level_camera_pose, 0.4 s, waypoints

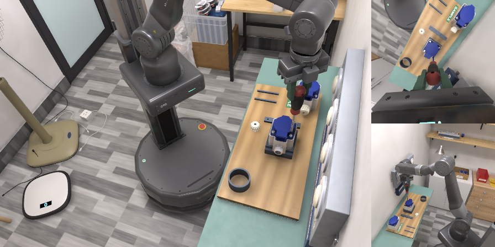R 208 647 603, 0 100 0, 96 0 29, 31. Base. Camera 1750, -11 77 63, 99 15 0
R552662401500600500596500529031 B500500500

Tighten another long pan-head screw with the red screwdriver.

R552664400499600500596501528000
